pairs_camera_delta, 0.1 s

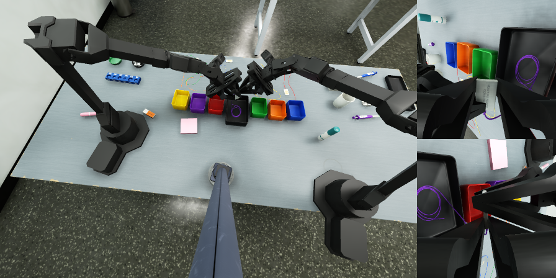R 126 -194 614, -71 20 67, -70 -34 -63, 3. L 114 -170 612, 71 28 65, -70 21 68, 19. Camera 1503, 0 -38 -93

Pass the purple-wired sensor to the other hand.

R: position x=+0 y=+0 z=+0 rotation rx=+0.0 ry=+0.0 rz=+0.0 grip=-3 | L: position x=+0 y=+0 z=+0 rotation rx=+0.0 ry=+0.1 rz=+0.0 grip=-3
